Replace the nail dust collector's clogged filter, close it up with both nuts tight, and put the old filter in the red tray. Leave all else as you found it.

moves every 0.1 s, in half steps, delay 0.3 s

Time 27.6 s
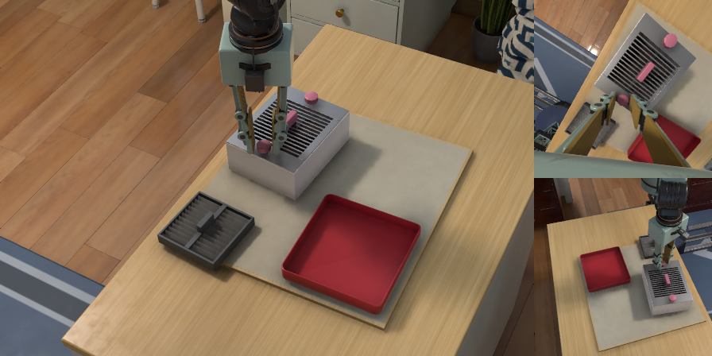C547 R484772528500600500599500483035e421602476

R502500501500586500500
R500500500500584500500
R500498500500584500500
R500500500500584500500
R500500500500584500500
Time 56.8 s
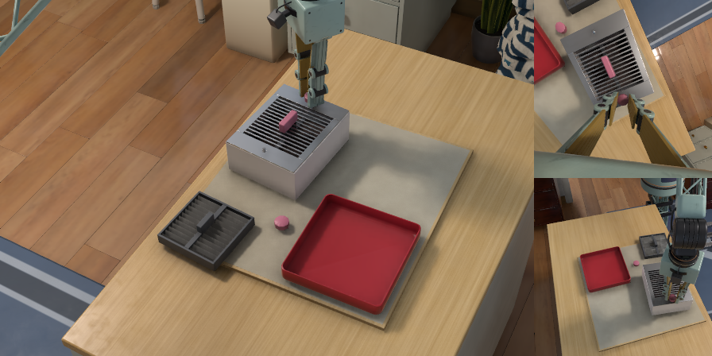C547 R507772563500600500455500589026e431631494

R500500500500542500500
R500500500500570500500
R500500500500584500500
R500500500500586500500
R500500500500586500500
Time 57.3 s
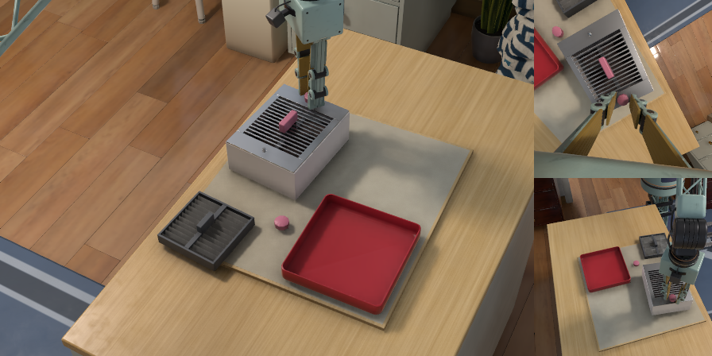C547 R507772563500600500470500596035e431631494

R500500500500584500500
R500500500500584500500
R500500500500586500500
R500500500500586500500
R500500500500584500500
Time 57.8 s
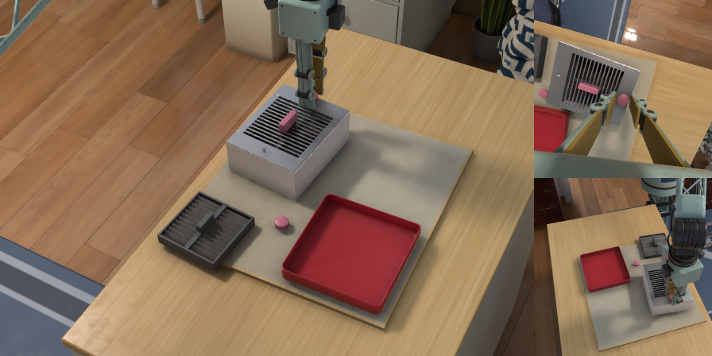C547 R507772563500600500546500589035e431631493

R500500500500584500500
R500500500500584500500
R500500500500584500500
R500500500500584500500
R500500500500586500500
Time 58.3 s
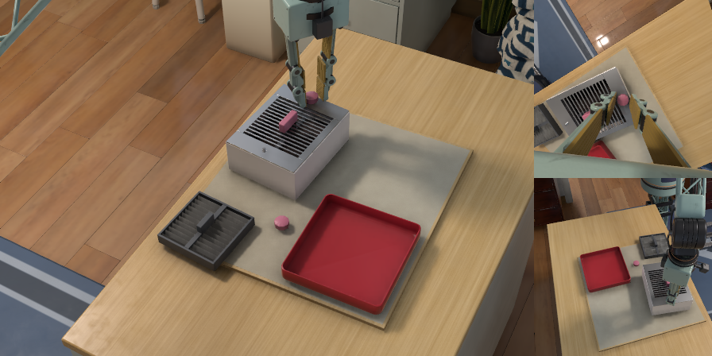C547 R507772563500600500595500531035e431631493

R500500500500586500500
R500500500500584500500
R500500500500584500500
R500500500500584500500
R500500500500586500500
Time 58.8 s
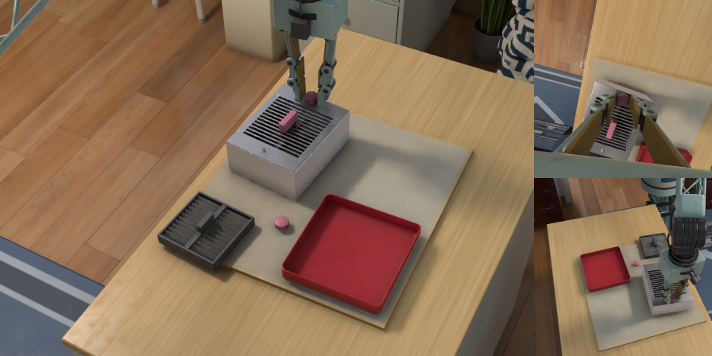C547 R507772563500600500589500455035e431630493

R500500500500586500500
R500500500500584500500
R500500500500584500500
R500500500500584500500
R500500500500584500500
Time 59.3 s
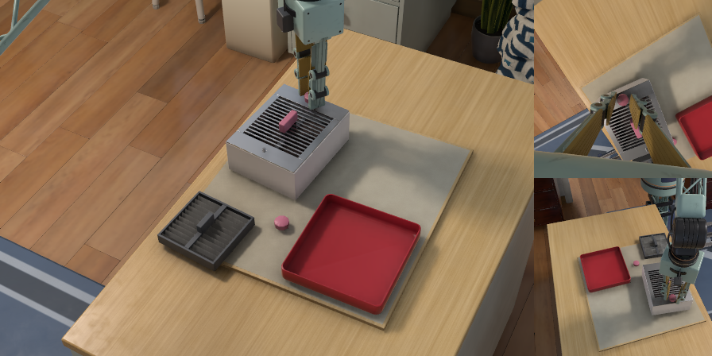C547 R507772563500600500532500405035e430630493

R500500500500586500500
R500500500500586500500
R500500500502584501500
R500500500502584501500
R500500500500586500500
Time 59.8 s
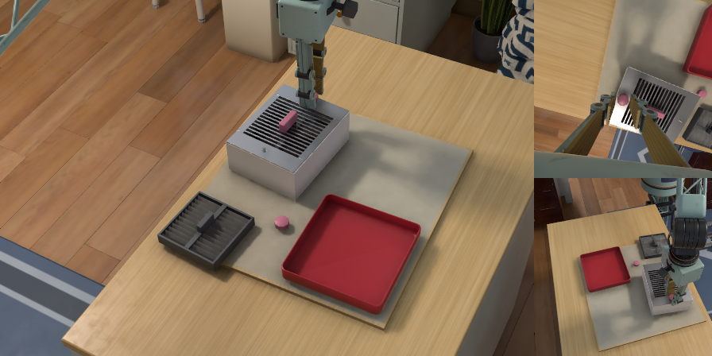C547 R507772563500600500457500410035e430631494

R500500500500584500500
R500500500500582500500
R500500500500560500500
R499500502500528500500
hold
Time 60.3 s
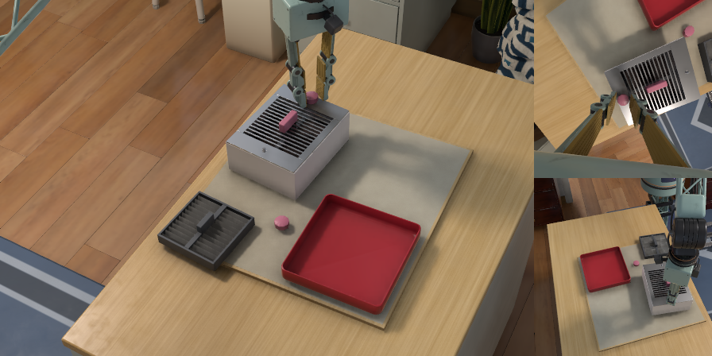C547 R507772563500600500406500466035e431631493

R501500498500498500485
hold
hold
hold
hold
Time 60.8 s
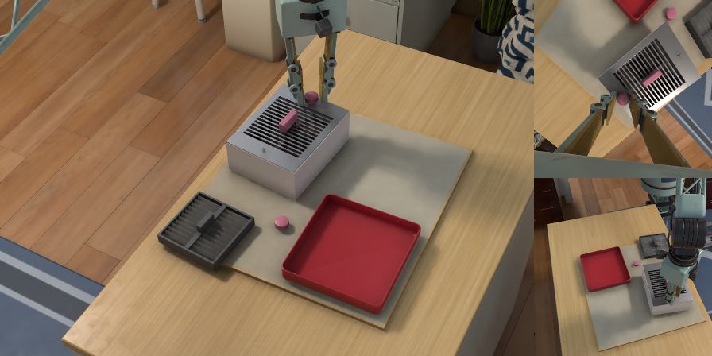C547 R508772562500600500401500485035e431631493

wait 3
R502500501500466500500
R502500501500432500500
R500500500500416500500
R500500500500414500500
R500500500500414500500
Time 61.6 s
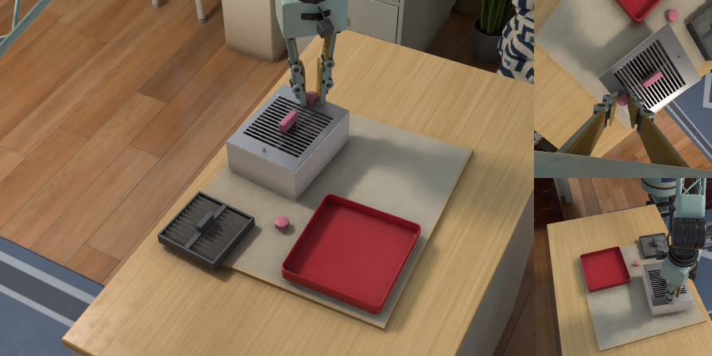C547 R507772562500600500403500476026e431631493

R500500500500414500500
R500500500500416500500
R500500500500416500500
R500500500500414500500
R500500500500414500500
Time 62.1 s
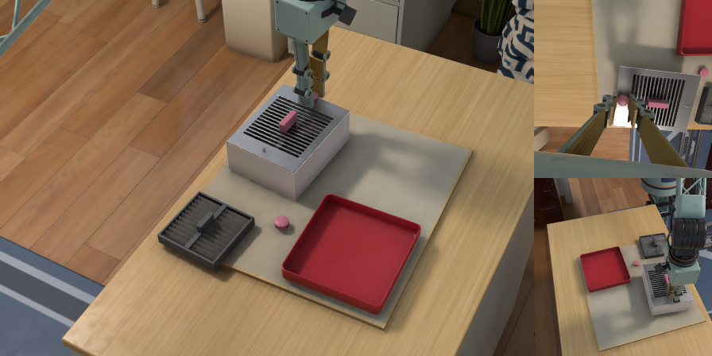C547 R508772562500600500448500415026e431631493

R500500500500416500500
R500500500500416500500
R500500500500414500500
R500500500500414500500
R500500500500416500500
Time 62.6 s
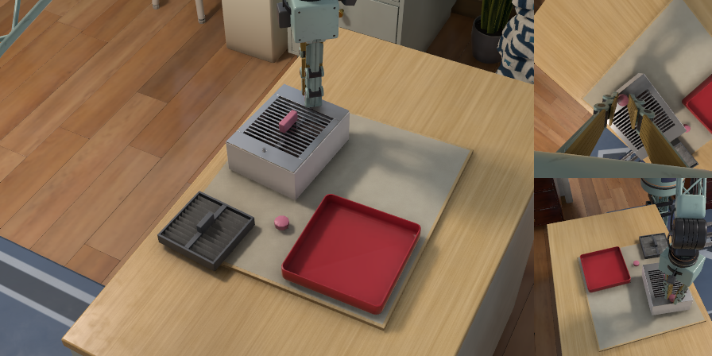C547 R508772563500600500522500402026e431631493

R500500500500416500500
R500500500500414500500
R500500500500414500500
R500500500500416500500
R500500500500416500500
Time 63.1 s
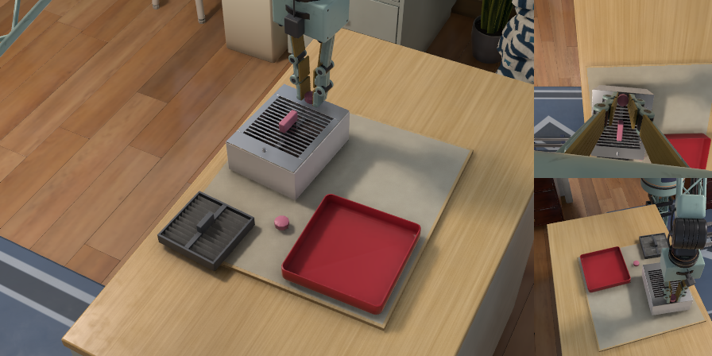C547 R508772563500600500584500446026e431631494

R501500498500416500500
R501500498500416500500
R501500498500414500500
R500500500500414500500
R500500500500416500500
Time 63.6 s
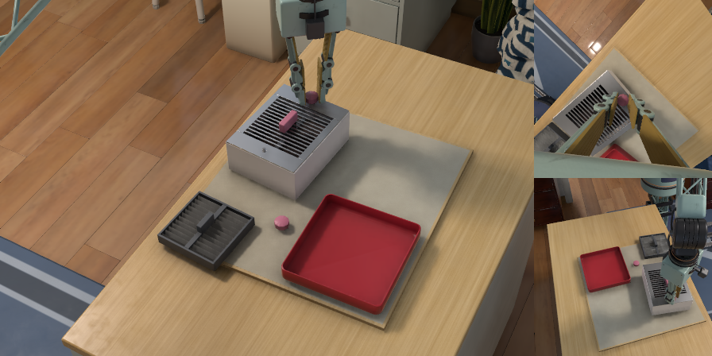C547 R507772563500600500598500520026e431631494

R501500498500416500500
R501500498500416500500
R501500498500416500500
R503500500500416500500
R502500501500414500500
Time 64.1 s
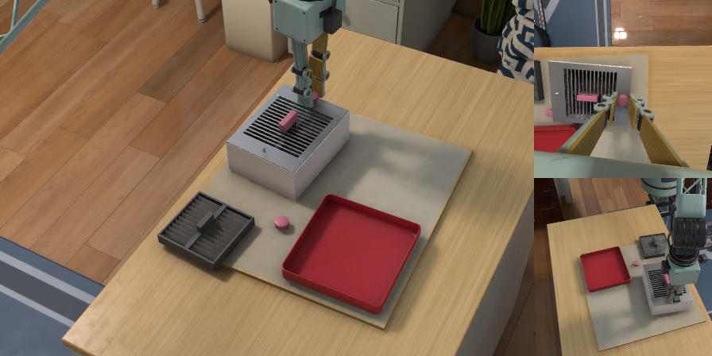C547 R507772563500600500556500583026e430630493

R502500501500414500500
R502500501500416500500
R503500500500434500510
R502500501500466500509
hold
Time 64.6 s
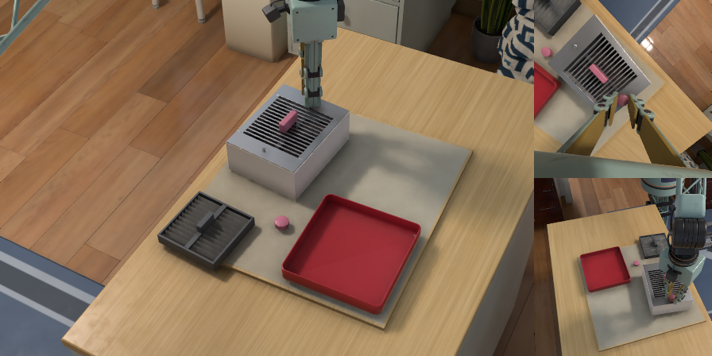C547 R507772563500600500481500598026e431630493

R502500501
hold
hold
R500500500500518500500
R500500500500552500500
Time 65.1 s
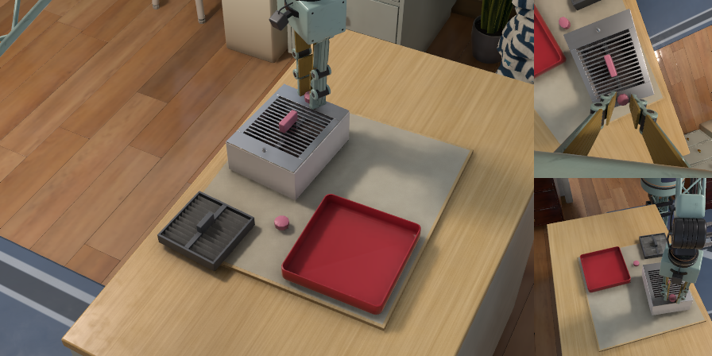C547 R508772563500600500453500588035e431631493

R500500500500576500500
R500500500500586500500
R500500500500586500500
R500500500500586500500
R500500500500584500500
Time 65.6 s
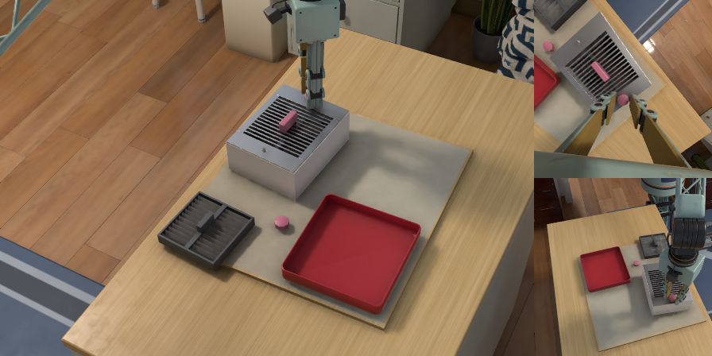C547 R508772563500600500490500600035e431631493

R500500500500584500500
R500500500500584500500
R500500500500584500500
R500500500499584502500
R500500500499584502500
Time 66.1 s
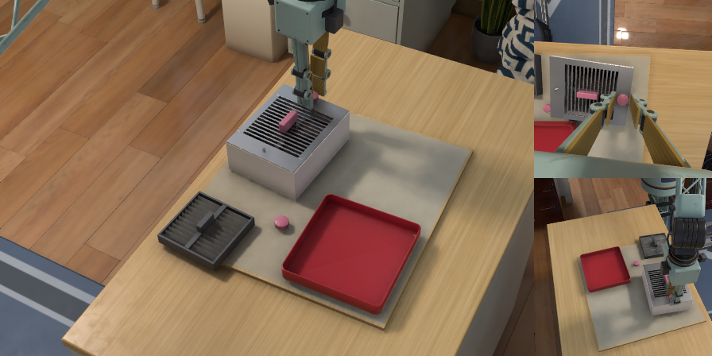C547 R508772563500600500563500578035e431630493

R500500500500586500500
R498500499500586500500
R500498500500584500500
R500500500500584500500
R500500500500586500500
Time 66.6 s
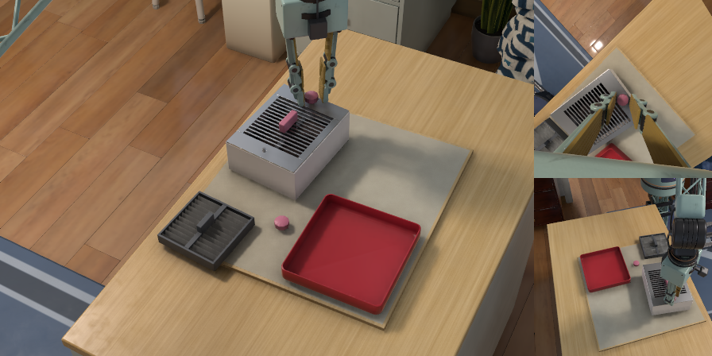C547 R508772563500600500599500511035e431631493

R500500500500586500500
R500500500500584500500
R500500500500584500500
R499500502500584500500
R500502500500584500500
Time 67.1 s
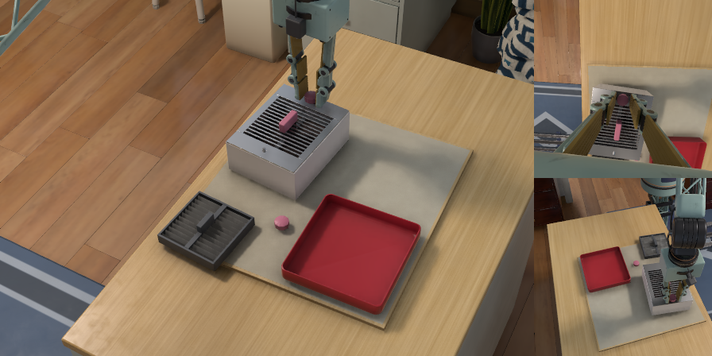C547 R508772563500600500579500438035e431630493

R500500500500584500500
R500500500500586500500
R500500500500586500500
R500500500500584500500
R500500500500584500500
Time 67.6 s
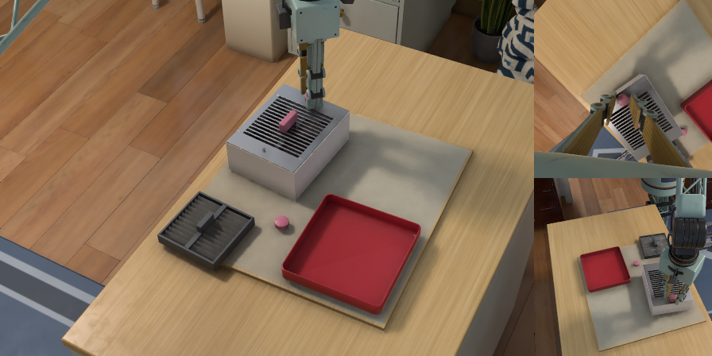C547 R508772563500600500513500401035e430630493

R500500500500584500500
R500500500500584500500
R500500500500584500500
R500500500500586500500
R500500500500586500500
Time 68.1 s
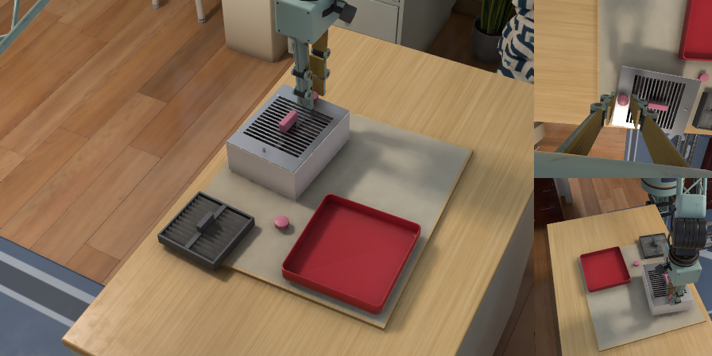C547 R508772563500600500440500420035e430631494

R500500500500578500500
R500500500500550500500
hold
hold
R500500500500500500485
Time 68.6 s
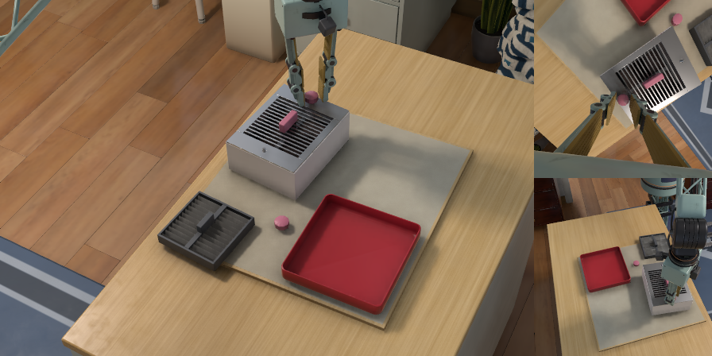C547 R508772563500600500402500481035e431631494

hold
hold
hold
hold
hold
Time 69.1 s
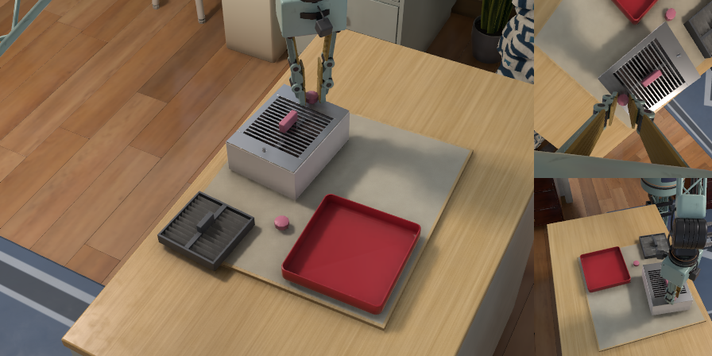C547 R507772563500600500401500485026e431631494

R500500500500464500500
R500500500500430500500
R500500500500414500500
R500500500500416500500
R500500500500416500500
R500500500500416500500
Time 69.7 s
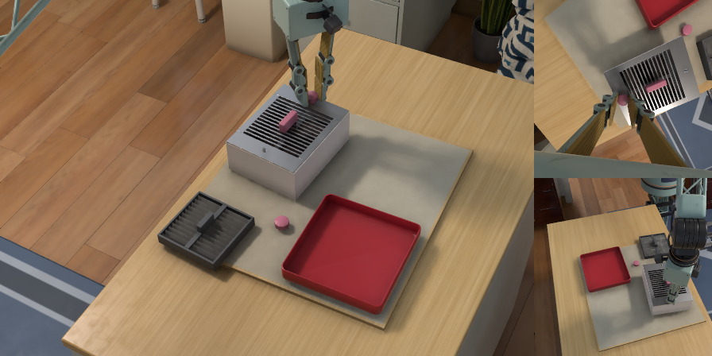C547 R507772563500600500411500454026e431631494

R500500500500416500500
R500500500500414500500
R500500500500414500500
R500500500500416500500
R500500500500416500500
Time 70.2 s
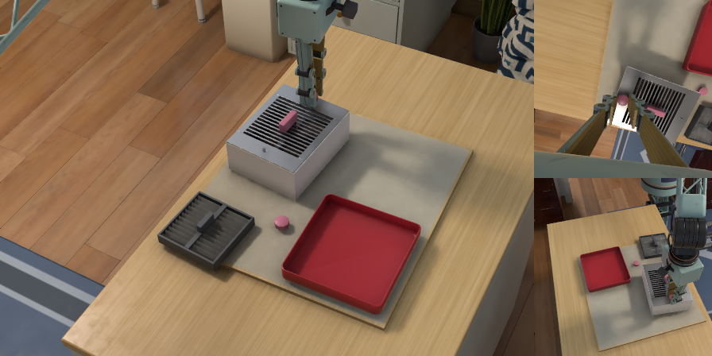C547 R507772563500600500468500405026e430630493

R500500500500416500500
R500500500500416500500
R500500500500414500500
R500500500500414500500
R500500500500416500500
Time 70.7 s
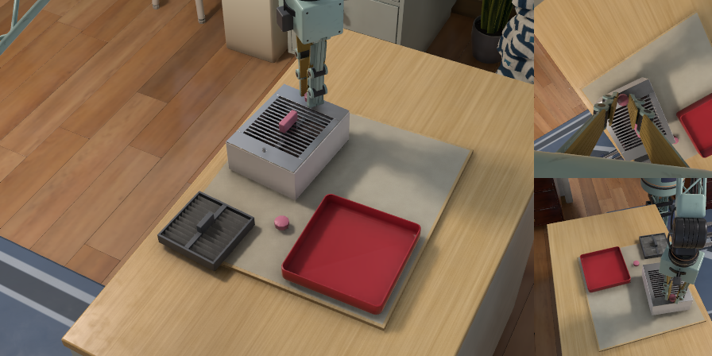C547 R507772563500600500544500410026e430630493

R500500500500416500500
R500500500500414500500
R500500500500414500500
R500500500500416500500
R500500500500416500500
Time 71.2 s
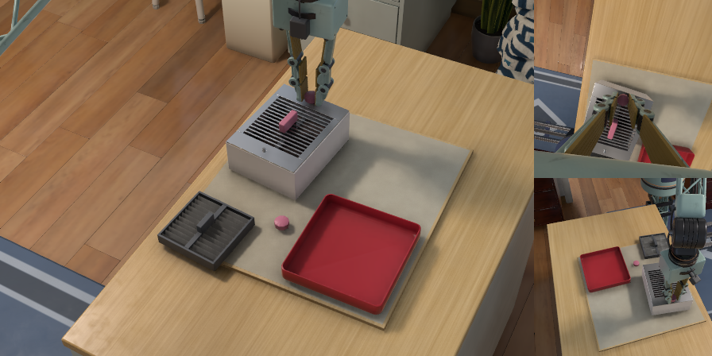C547 R507772563500600500594500467026e431630493

R500500500500416500500
R500500500500414500500
R500500500500414500500
R500500500500414500500
R500500500500416500500
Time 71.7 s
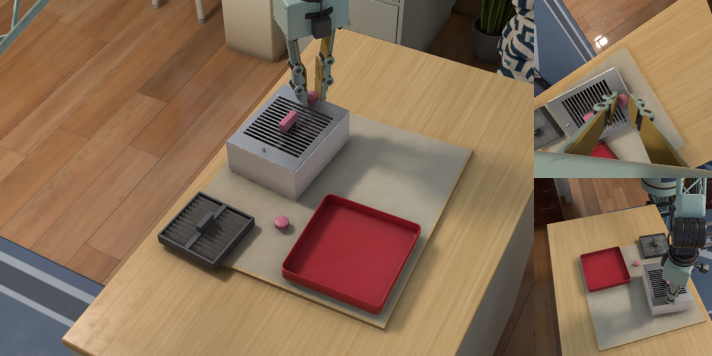C547 R507772563500600500591500542026e431630493

R500500500500416500500
R500500500500416500500
R500500500500414500500
R500500500500414500500
R500500500500416500500
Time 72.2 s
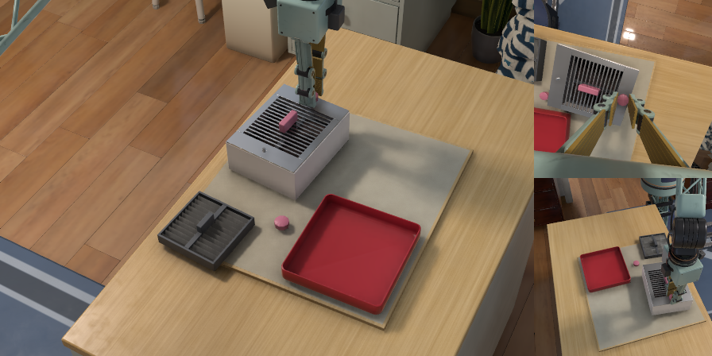C547 R507772563500600500535500594026e431630493

R500500500500416500500
R500500500500434500510
R500500500500466500509
hold
hold
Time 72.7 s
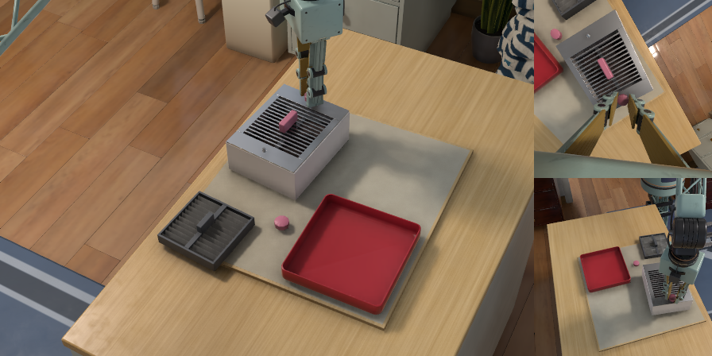C547 R507772563500600500460500592026e431630493

hold
hold
R500500500500518500500
R500500500500552500500
R500500500500576500500
R500500500500584500500
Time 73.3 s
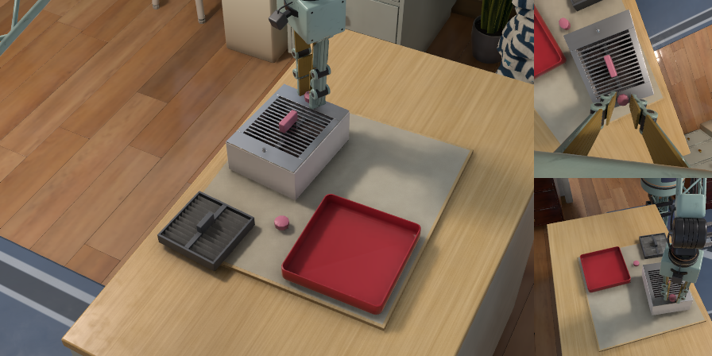C547 R507772563500600500453500588035e431631493

R500500500500586500500
R500500500500586500500
R500500500500584500500
R500500500500584500500
R500500500500584500500
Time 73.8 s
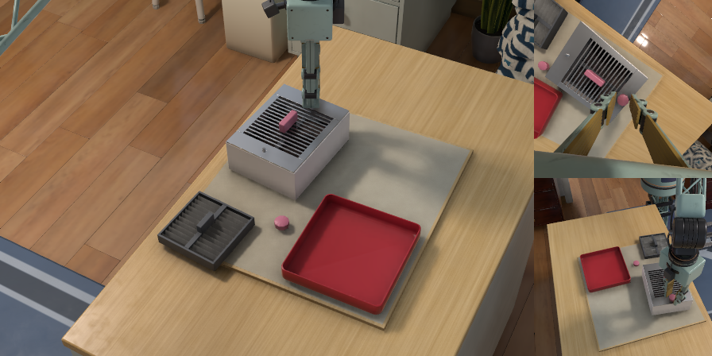C547 R507772563500600500514500599035e431630493

R500500500500586500500
R500500500500586500500
R500500500500584500500
R500500500500584500500
R500500500500584500500
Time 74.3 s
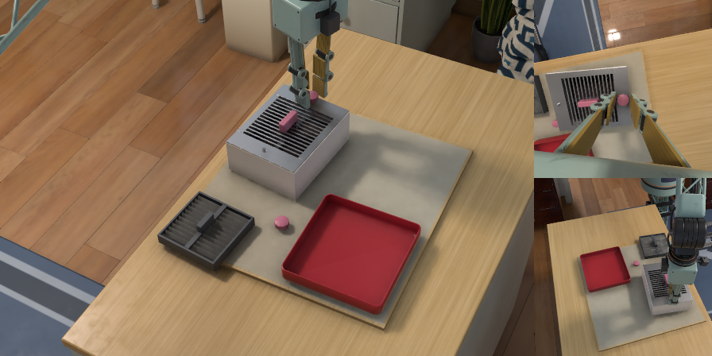C547 R507772563500600500579500561035e430630493

R500500500500586500500
R500500500500584500500
R500500500500584500500
R500500500500586500500
R500500500500586500500
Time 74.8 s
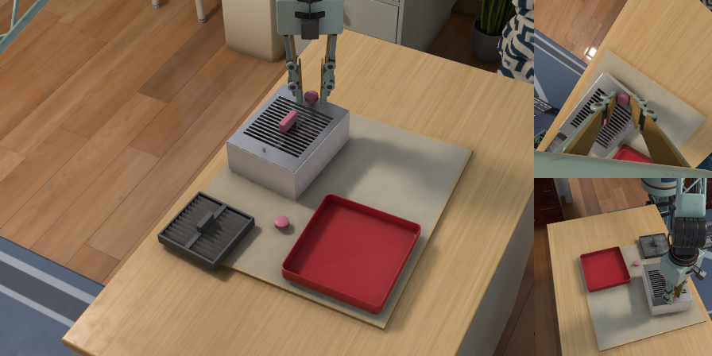C547 R507772562500600500599500488035e430630493

R500500500500584500500
R500500500500584500500
R500500500502584501500
R500500500502584501500
R500500500500584500500
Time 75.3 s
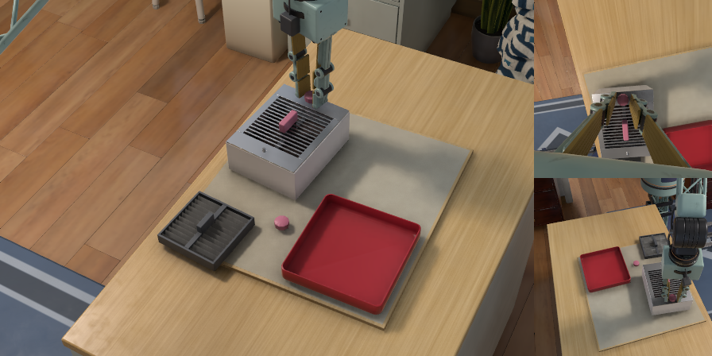C547 R507772563500600500562500422035e430630493

R500500500500586500500
R500500500500586500500
R500500500500584500500
R500500500500584500500
R500500500500584500500
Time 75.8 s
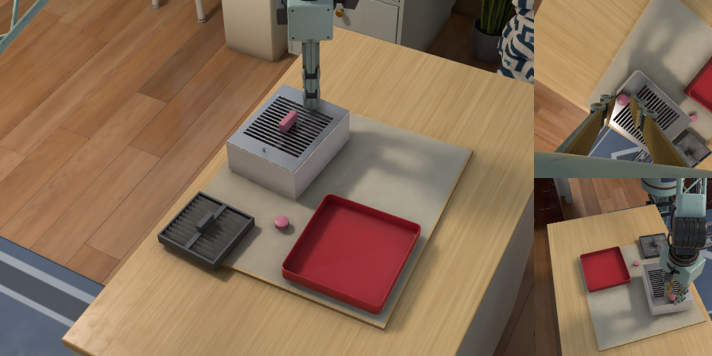C547 R507772563500600500490500401035e430630493

R500500500500584500500
R500500500500584500500
R500500500500586500500
R500500500500580500500
R500500500500550500500
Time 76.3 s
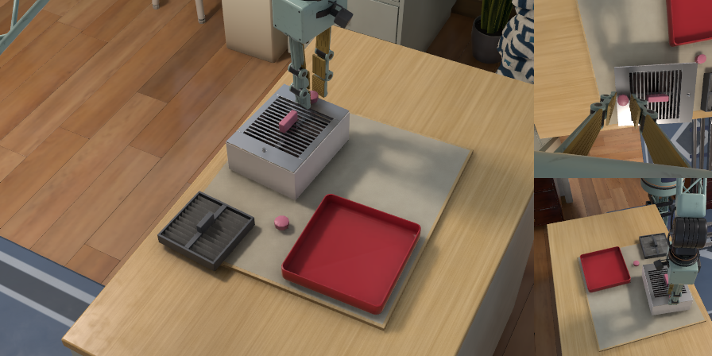C547 R507772562500600500423500436035e430630493

R500500500500518500500
hold
R500500500500500500485
hold
hold
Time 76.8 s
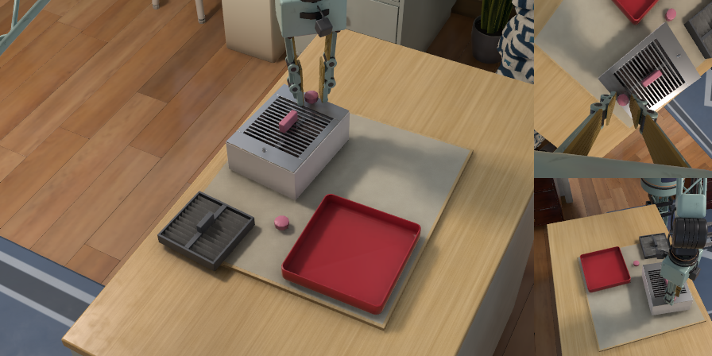C547 R507772562500600500401500485035e430630493

hold
hold
hold
hold
hold
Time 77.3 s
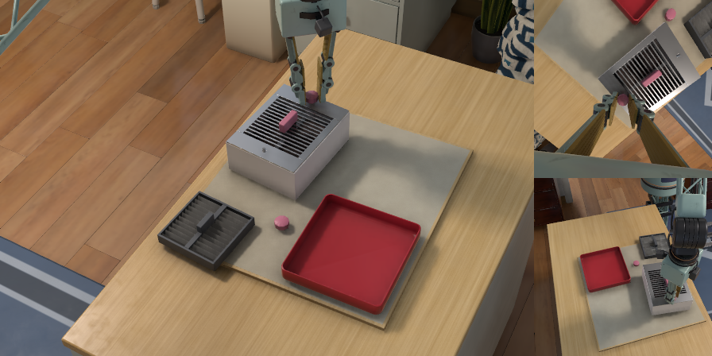C547 R507772562500600500401500485026e430630493

R500500500500464500500
R500500500500430500500
R500500500500416500500
R500500500500416500500
R500500500500414500500
R500500500500414500500
R500500500500416500500
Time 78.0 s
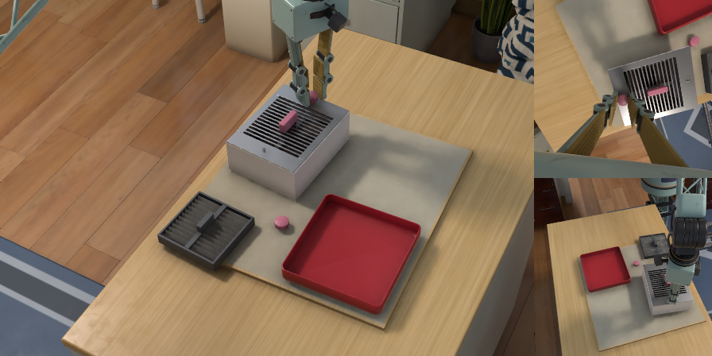C547 R507772562500600500419500441026e430630493

R500500500500416500500
R500500500500416500500
R500500500500414500500
R500500500500414500500
R500500500500414500500
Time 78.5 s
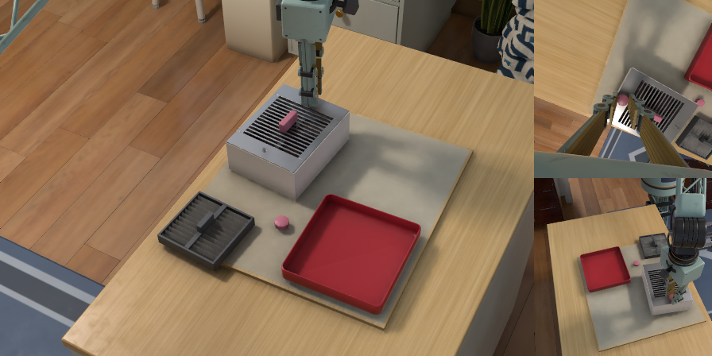C547 R508772563500600500483500401026e430630493

R500500500500416500500
R500500500500416500500
R500500500500416500500
R500500500500414500500
R500500500500416500500
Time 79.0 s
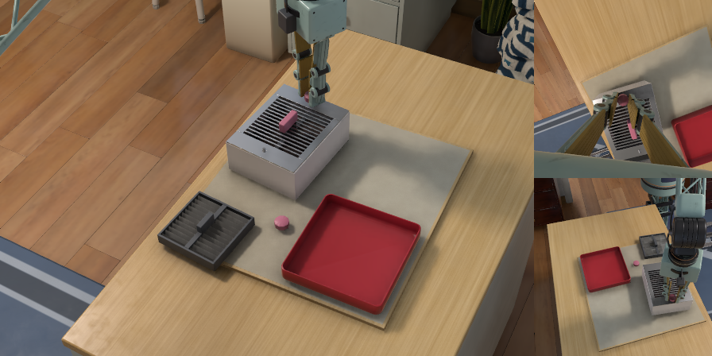C547 R508772563500600500557500418026e431630493

R500500500500416500500
R500500500500414500500
R500500500500414500500
R500500500500416500500
R500500500500416500500
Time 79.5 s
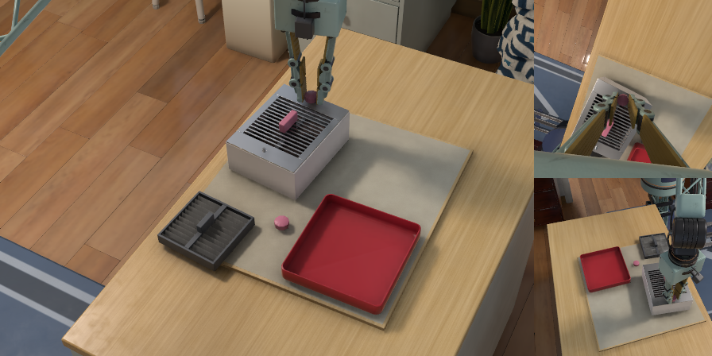C547 R507772563500600500598500482026e431631493

R500500500500414500500
R500500500500414500500
R500500500500416500500
R501500498500416500500
R501500498500416500500
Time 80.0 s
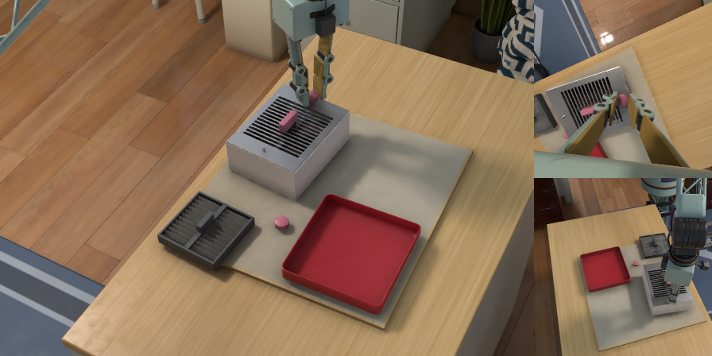C547 R507772563500600500583500556026e431631493

R500500500500414500500
R500500500500414500500
R500500500500416500500
R500500500500416500500
R502500501500416500500
